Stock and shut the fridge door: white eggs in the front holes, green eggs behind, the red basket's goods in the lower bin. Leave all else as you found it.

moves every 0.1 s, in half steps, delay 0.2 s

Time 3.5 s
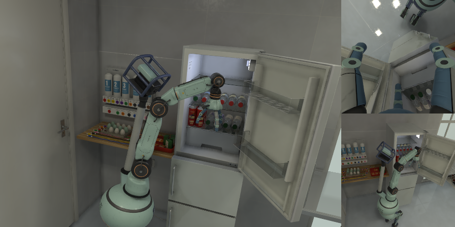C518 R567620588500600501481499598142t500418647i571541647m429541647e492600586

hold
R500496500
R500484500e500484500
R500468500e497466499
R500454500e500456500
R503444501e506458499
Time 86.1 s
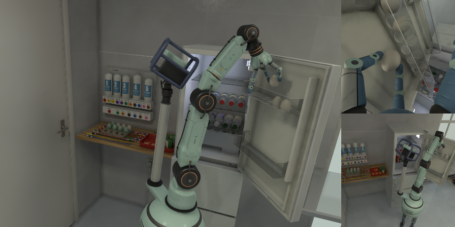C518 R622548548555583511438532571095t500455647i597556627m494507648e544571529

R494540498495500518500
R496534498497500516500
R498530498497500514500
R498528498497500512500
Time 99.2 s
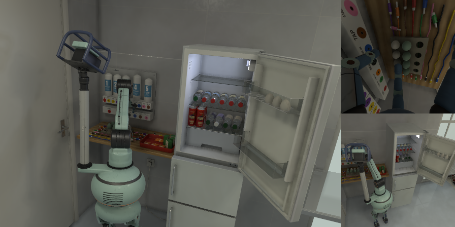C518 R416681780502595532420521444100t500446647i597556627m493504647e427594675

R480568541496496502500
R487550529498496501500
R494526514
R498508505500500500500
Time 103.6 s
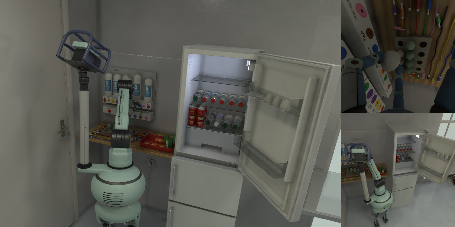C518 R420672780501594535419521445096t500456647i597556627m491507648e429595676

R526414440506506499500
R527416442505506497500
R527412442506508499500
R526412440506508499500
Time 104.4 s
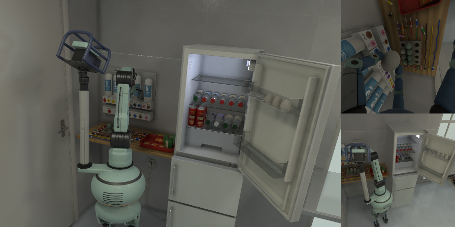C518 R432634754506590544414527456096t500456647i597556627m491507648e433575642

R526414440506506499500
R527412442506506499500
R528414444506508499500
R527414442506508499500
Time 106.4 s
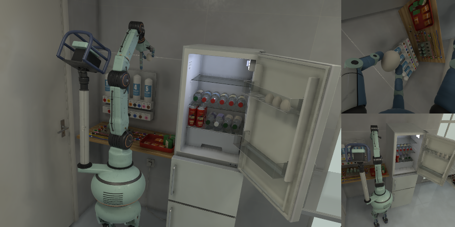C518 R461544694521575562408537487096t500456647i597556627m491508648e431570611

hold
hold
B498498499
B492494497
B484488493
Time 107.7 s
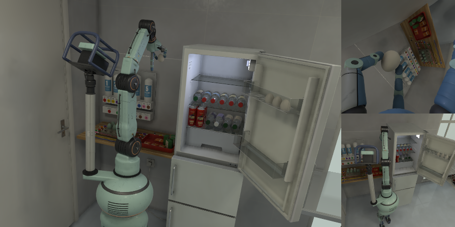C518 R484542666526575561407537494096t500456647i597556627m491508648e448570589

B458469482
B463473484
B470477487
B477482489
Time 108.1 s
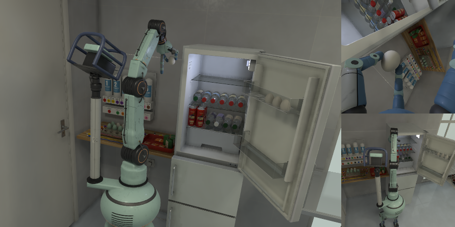C518 R503542640530575559407537500096t500456647i597556627m491508648e462570564

B484488493
B492495497
B499497496
B503495489
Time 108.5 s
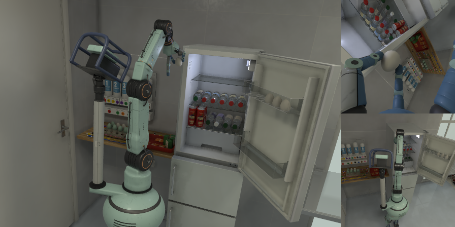C518 R510542629531575559407537503096t500456647i597556627m491508648e467570556

B504490478
B505484468
B506479458
B508475450
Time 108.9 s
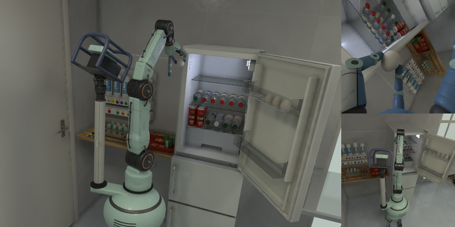C518 R514542629534575557407537506096t500456647i597556627m491508648e469570556

B509471443
B510468435
B510465429
B511463426
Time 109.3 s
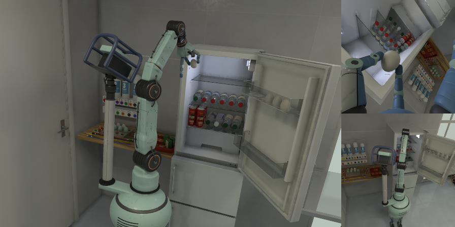C518 R535542622541575552409537519096t500456647i597556627m491508648e480570557

B511463424
B511463423
B511463423
B511463424
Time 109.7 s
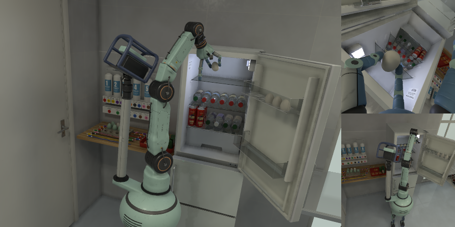C518 R564542607552575542415537539096t500456647i597556627m491508648e496570556

B510464429
B510466433
B509470439
B509474445
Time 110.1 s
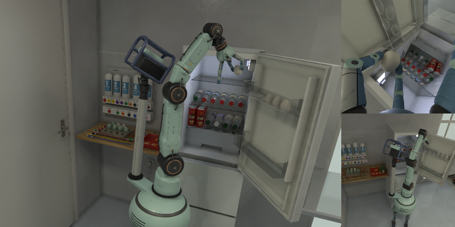C518 R590542586560575529426537557096t500456647i597556627m491508648e512570551

B508478453
B506482462
B504486472
B503491482
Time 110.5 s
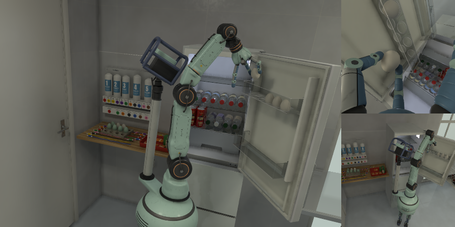C518 R607542564564575518438537569096t500456647i597556627m491508648e524570545

B502496492
hold
hold
hold
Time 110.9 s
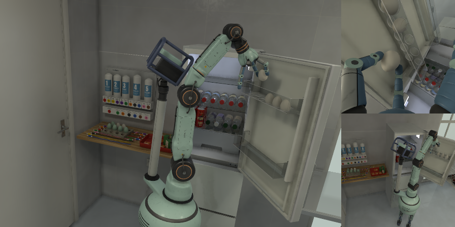C518 R610542558565575515441537572096t500456647i597556627m491508648e526570543

hold
hold
hold
hold
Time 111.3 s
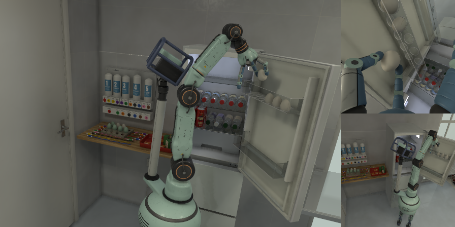C518 R610542559565575515441537572096t500456647i597556627m491508648e526570543

R523510508497500506500
R543522516495502514500
R547538517494502520500
R531546511494500524500
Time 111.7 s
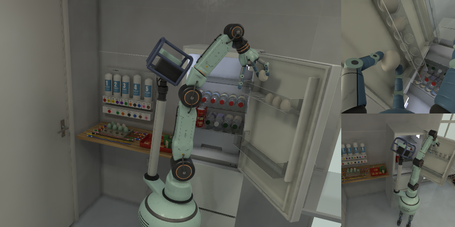C518 R614544560561578513440535572096t500456647i597556627m491508648e533570544

R510546505496500524500
R498544500496500520500
R494538497494500518500
R496534498495500514500
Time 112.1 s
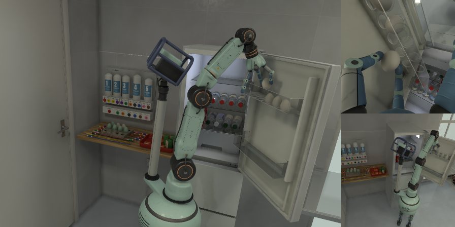C518 R618553562549587510436529571096t500456647i597556627m491508649e540571545

R500530498497500512500
R496524496499500512500
R496522496497500510500
R498520498497500508500
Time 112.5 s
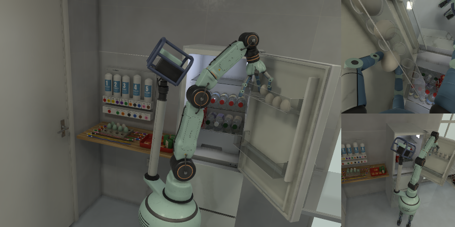C518 R617561561539592507432523570096t500456647i597556627m491508649e539571545

R498516500497500506500
R498516498500500504500
R498514498500500504500
R498512498
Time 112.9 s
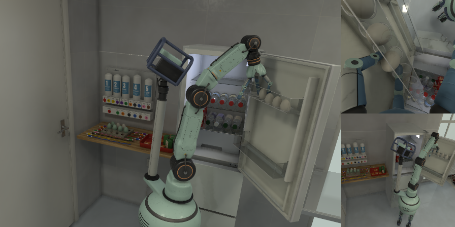C518 R616564560535594505432522570096t500456647i597556627m491508649e538570545

R500508500500500502500
hold
hold
Rt500491500m498501500
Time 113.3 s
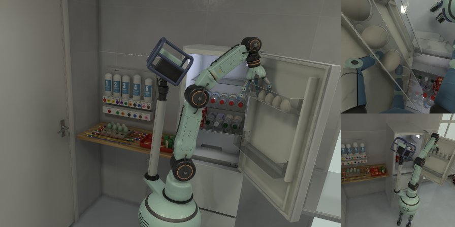C518 R616566560533594505431520570096t500456647i597556627m491507648e537570544

Rt500487500m496502500
Rt500486500
Rt500493499
Rt500502500m498500499
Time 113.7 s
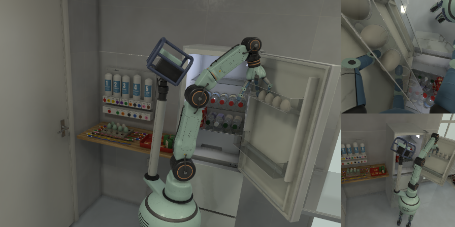C518 R616567560533594505431520570103t500446647i597556627m489508648e537570544

Rt500505500m499499499
Rt500505500
hold
Rt500502500
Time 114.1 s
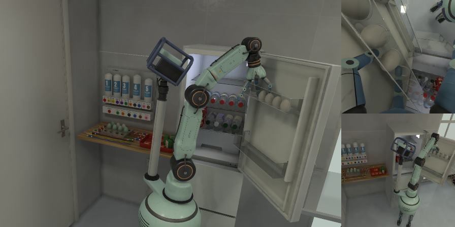C518 R616567560533594505431520570105t500446647i597556627m487508647e537570544

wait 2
R498490500500500496500
R498476502501500492500
R500462504501500488500t500499500
R506454505504500482500
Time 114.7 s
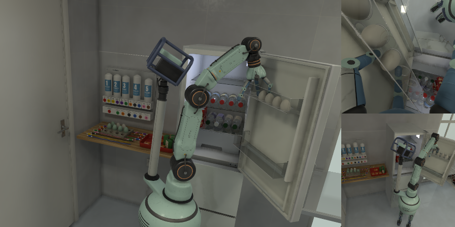C518 R616566560534594506431521570103t500448646i597556627m487508647e536570544

R508442505506500476500
R504432502509500471500
R488430497509500469500
R471436489507500473500
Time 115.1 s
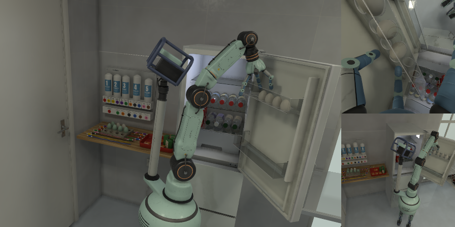C518 R617556561546589508434528570104t500447646i597556627m487508647e539571545

R461450486506500478500
R463468486504500484500
R477484492
hold
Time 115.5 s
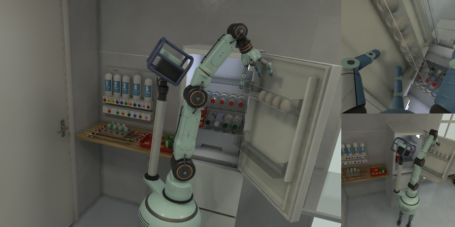C518 R613542560562577513441536572104t500447646i597556627m487508647e533570544

R504500500500500500500
hold
Rt500498500m506496499
hold
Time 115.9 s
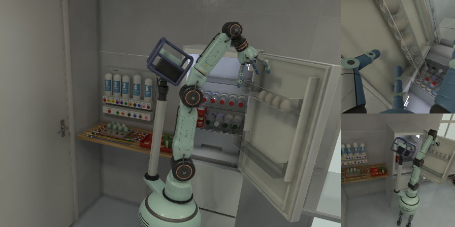C518 R610540559565575513442538572104t500447646i597556627m487508647e530570543

Rt500499500
hold
Rm501499500
hold
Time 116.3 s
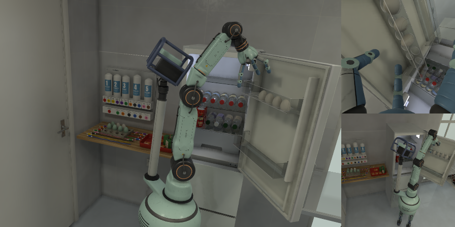C518 R610540558565575513442538572101t500446646i597556627m492505646e530570543

hold
hold
hold
hold
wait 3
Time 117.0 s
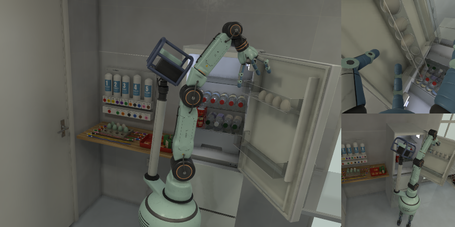C518 R610540558565575513442538572100t500446646i597556627m493504646e530570543

B500501502
B499504508
B497508516
B495513525
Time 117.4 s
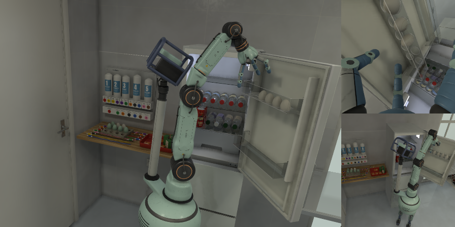C518 R610540559565575513442538572100t500446646i597556627m493504646e530570543

B493517533
R496500501 B492521541
B490525548
B489528554
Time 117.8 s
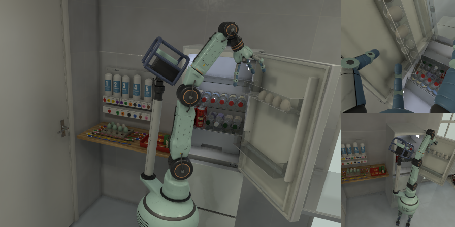C518 R605540567564575518437538568100t500446646i597556627m493504646e525570547

B487530560
B486532565
B486534569
B485536571
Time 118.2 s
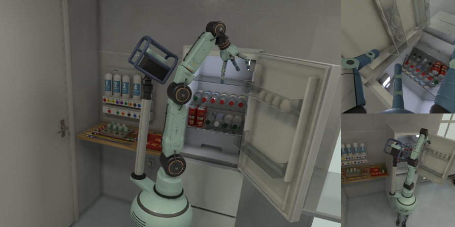C518 R589540587560575527427538557100t500446646i597556627m493504646e514570553

B484537574
B484537575
B484537573
B484537573
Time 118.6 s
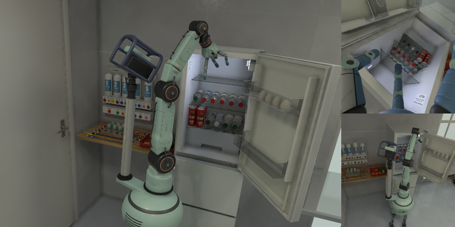C518 R564540608553575540417538540100t500446646i597556627m493504646e498570559

B485535570
B486533567
B487531563
B488529559
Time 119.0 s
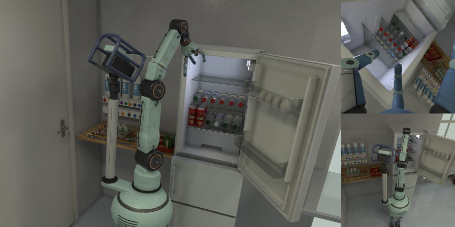C518 R534540623543575550410538521100t500446646i597556627m493504646e480570561

B489527553
B491523546
B493519538
B494515530
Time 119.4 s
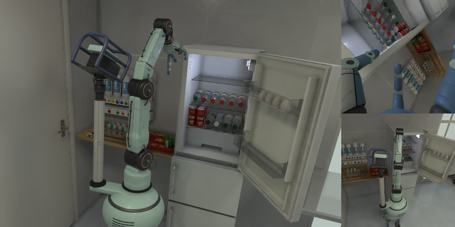C518 R508540631534575557408538505100t500446646i597556627m493504646e466570560

B496512523
B498507514
B500503506
B506503502
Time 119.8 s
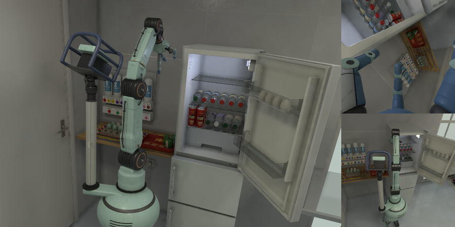C518 R494540633528575560407538496100t500446646i597556627m493504646e459570559

B516505503
B528510505
B539514508
B548518511
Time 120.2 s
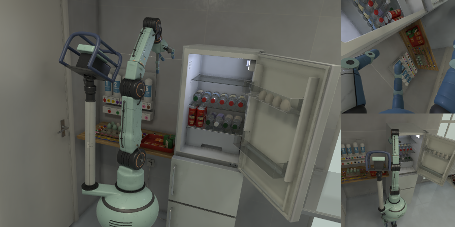C518 R492540635527575561407538495100t500446646i597556627m493504646e457570562

B555520512
B559521513
B560522513
B561522513
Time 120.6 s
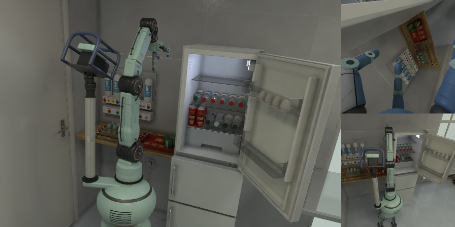C518 R484540657525575562408538492100t500446646i597556627m493504646e452570582

B559521513
B554519512
B546517510
B537514508
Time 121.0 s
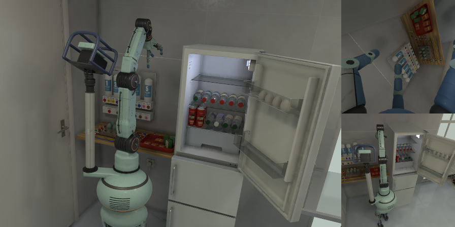C518 R472540685523575562408538488100t500446646i597556627m493504646e443570608

B527510506
B516505504
hold
hold
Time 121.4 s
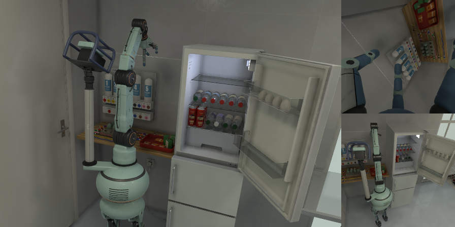C518 R463540705521575563409538486100t500446646i597556627m493504646e437570627

hold
hold
hold
hold
